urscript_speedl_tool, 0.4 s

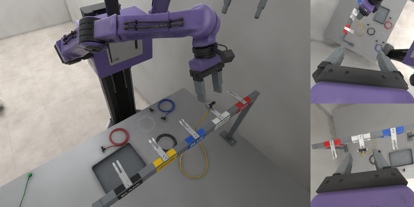R 175 397 390, 25 91 -34, -81 0 -58, 62. L 280 232 601, -23 87 -44, -80 9 60, 94. Base. Camera 783, 0 75 66, 100 0 0

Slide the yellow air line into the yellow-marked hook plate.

speedl(in_tool([0.001, 0.001, 0.025, 0.00, 0.00, 0.00]), a=5) # right
rq_move(87) # right
speedl(in_tool([0.000, 0.000, 0.000, 0.00, 0.00, 0.00]), a=5) # left
rq_move(0) # left
set_base([0.000, 0.000, 0.000])
